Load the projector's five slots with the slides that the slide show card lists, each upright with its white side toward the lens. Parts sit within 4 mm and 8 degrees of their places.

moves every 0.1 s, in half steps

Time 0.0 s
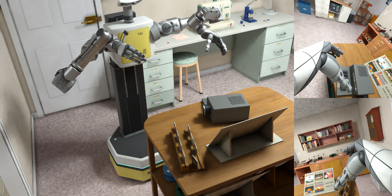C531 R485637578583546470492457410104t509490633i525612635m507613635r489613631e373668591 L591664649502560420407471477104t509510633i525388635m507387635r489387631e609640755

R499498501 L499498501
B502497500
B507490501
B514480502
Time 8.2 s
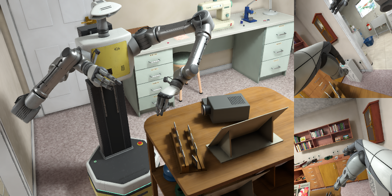C531 R457637517585546473495457410104t509490633i525612635m507613635r489613631e345667525 L501693534469586460548551571007t516466634i517434635m507452580r489456571e566612630

L502512510493526476500
L504514513493526476500
L516516518494528475500
L533516524494528475500
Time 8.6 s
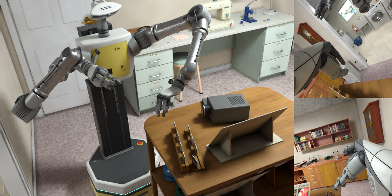C531 R457637517585546473495457410104t509490633i525612635m507613635r489613631e345667525 L503696537476589460570544556007t516466634i517434635m507452580r489456571e560604626

L543514528493526476500
L546512528493526476500
L543516525495528476500e479476485
L534522519495528476500e476482476
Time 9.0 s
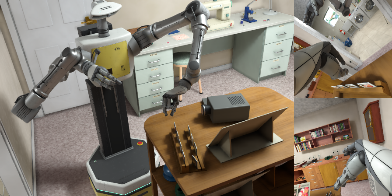C531 R457637518585546473495457410104t509490633i525612635m507613635r489613631e345667525 L513700542484590459587532537007t516466634i517434635m507452580r489456571e557598626

L524530515494528475500
L519538512494526475500
L513540510494524477500
L504542507494522480500
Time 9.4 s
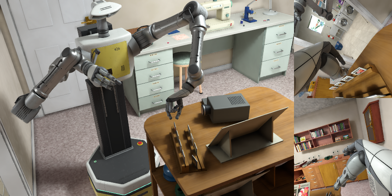C531 R457637517585546474495457410104t509490633i525612635m507613635r489613631e345667525 L518708545492590457597517517007t516466634i517434635m507452580r489456571e555599621

L501532504497516486500
L499512501498508493500
hold
hold
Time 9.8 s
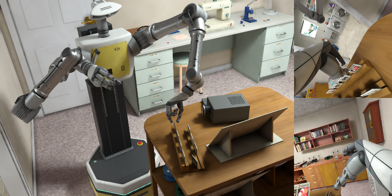C531 R457637517585546474495457410104t509490633i525612635m507613635r489613631e345667525 L518712545494590456599511509007t516466634i517434635m507452580r489456571e553600618

L500498503
hold
hold
L500498503
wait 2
L501506501
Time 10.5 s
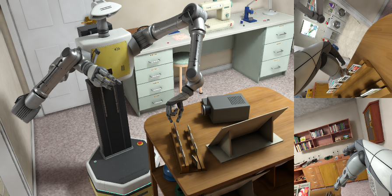C531 R457637517585546474495457410104t509490633i525612635m507613635r489613631e345667525 L518712545494590456599511509007t516466634i517434635m507452580r489456571e553600618

L504516499
L504522499
L500524500
L497518503
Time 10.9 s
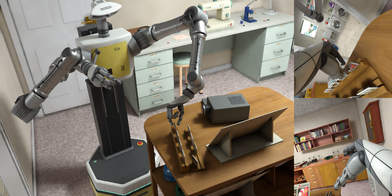C531 R457637517585546474495457410104t509490633i525612635m507613635r489613631e345667525 L519717544494590456599511509007t516466634i517434635m507452580r489456571e555604616

L499512504
hold
hold
hold
Lt500498500i500502500
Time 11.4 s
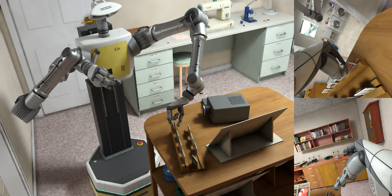C531 R457637517585546474495457410104t509490633i525612635m507613635r489613631e345667525 L519718545494590456599511509007t516466634i517434635m507452580r489456571e555605616

Lt500496500i500503500
Li500504500
Lt500497500i500504500
Lt500497500i500504500
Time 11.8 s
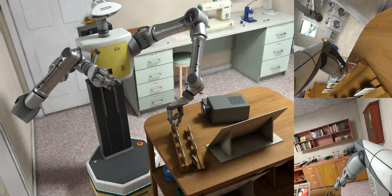C531 R457637517585546474495457410104t509490633i525612635m507613635r489613631e345667525 L519718545494590456599511509000t517462634i517439635m507452580r489456571e555605616

Lt500497500i500504500
Lt500497500i500504500
Lt501497500i501504500
Lt501497500i501504500
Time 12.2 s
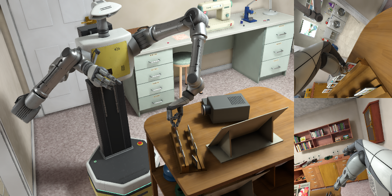C531 R457637517585546474495457410104t509490633i525612635m507613635r489613631e345667525 L519718545494590456599511509000t517459634i518442636m507452580r489456571e555605616

Lt500498499i501503499
Lt500494498i501507497m500501497r500500498
Lt501489496i502511495r500500497
L501490501t501487495i501507496m500500496r500500497
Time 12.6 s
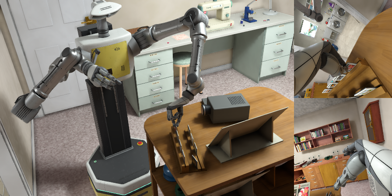C531 R457637517585546474495457410104t509490633i525612635m507613635r489613631e345667525 L519718545494590456599511509000t517460634i519446635m507453578r489456569e555605616

L501474501500498500500t502487496i501506497m500500497r500500497
L499456501500490500500t501489496i501508496m500500497r500500497
L496442501500476500500t501491497m500500497r500500497
L497436503500468500500
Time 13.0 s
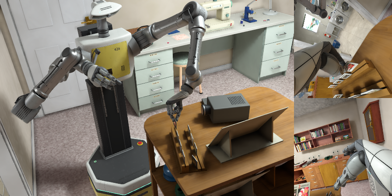C531 R457637517585546474495457410104t509490633i525612635m507613635r489613631e345667525 L519710544498590456598511518000t517458633i518443635m507453574r489456565e554598620

L499434504500464500500t501491497m500500497r500499497
L500438506500462500500
L503444508500464500500t501491497m500500497r500499497
L510452515499464499500
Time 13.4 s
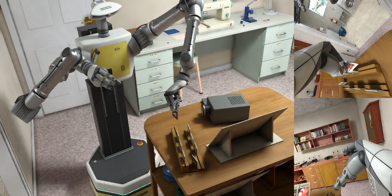C531 R457637517585546474495457410104t509490633i525612635m507613635r489613631e345668525 L520695546512590457587511547000t517458633i518443635m507453570r489455562e551587629

L516460521499462499500t501491497m500499497r500499498
L522466527500462500500
L526474531500464500500
L532482536500464500500
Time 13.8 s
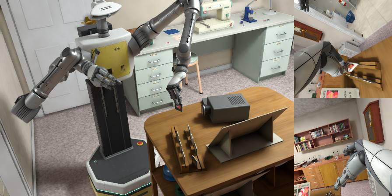C531 R457637517585546474495457410104t509490633i525612635m507613635r489613631e345668525 L526689552524589462570511570000t517458633i518443635m507452568r489454560e552582640

L537490542500462500500
L540494545500462500500
L543498547500464500500e532526556
L543498547500464500500e538538562
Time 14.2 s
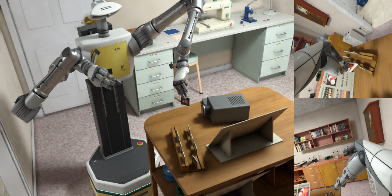C531 R457637517585546474495457410104t509490633i525612635m507613635r489613631e345668525 L536688562533590470547511587000t517458633i518443635m507452568r489454560e559586654

L542498546501462499500e539548560
L543498545501462499500e536552557
L545498546500464500500e528546555
L543498547500464500500e516532544
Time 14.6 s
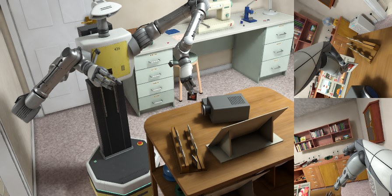C531 R457637517585546474496457410104t509490633i525612635m507613635r489613631e345668525 L546688572540590481521511597000t517458633i518443635m507452568r489454560e567596668

L542496546501462499500e512528537
L543496545501462499500e510526532
L543498545501462499500
L542498543499462499500
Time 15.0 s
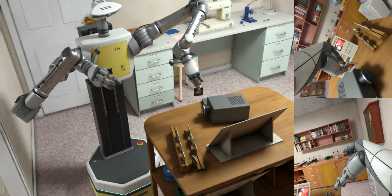C531 R457637518585546474495457410104t509490633i525612635m507613635r489613631e345667525 L556688583544590494492511599000t517458633i518443635m507452568r489454560e569602677

L540498542499462499500
L540496542501464499500
L542498540501464499500
L542498540501462499500
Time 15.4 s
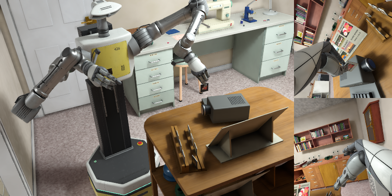C531 R457637518585546474495457410104t509490633i525612635m507613635r489613631e345668525 L566688593544590506464511593000t517458633i518443635m507452568r489454560e569604683

L542498540501462499500
L542498540501462499500
L543498542501462499500
L543498542501462499500e499498501
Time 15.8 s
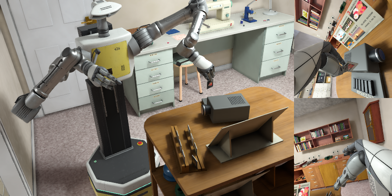C531 R457637518585546474495457410104t509490633i525612635m507613635r489613631e345668525 L575688602540590519439510579000t517458633i518443635m507452568r489454560e569606686

L542498540500462500500e499496499
L543496539500462500500
L543498542501464499500
L540502539501464499500
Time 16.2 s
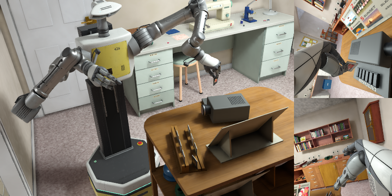C531 R457637518585546474495457410104t509490633i525612635m507613635r489613631e345667525 L584688612533590529419510558000t517458633i518443635m507452568r489454560e569607689

L537508536500462497500
L533514529500462497500e508508477
L527520524501462499500
L522528521503464500500
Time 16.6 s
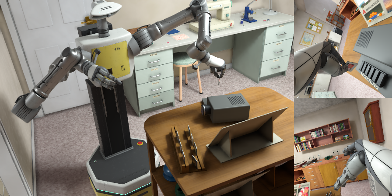C531 R457637518585546473495457410104t509490633i525612635m507613635r489613631e345668525 L591692619523590538406510533000t517458633i518443635m507452568r489454560e570609685

L517534517501464499500
L511542511500462500500
L506550506500462500500
L503552503501466499500
